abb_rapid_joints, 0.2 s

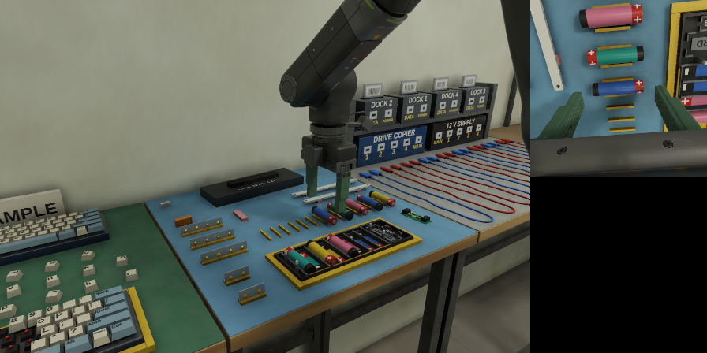R joints -5 37 91 0 52 95, 540 -23 47, 0 0 -100, -100 0 0, 80. Torso joints 429. Base. Camera 17 410 337, 82 -46 -34, -50 -87 -2
MoveAbsJ [-5.1,37.3,90.6,-0.1,52.0,95.2], vmax, fine, tool0;
g_MoveTo 80.2;
Set_torso [429.1];
Set_base [0.0,0.0,0.0];

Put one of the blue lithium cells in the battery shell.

MoveAbsJ [-5.3,38.1,90.8,-0.1,51.0,95.4], vmax, fine, tool0;
Set_base [0.1,0.1,0.0];
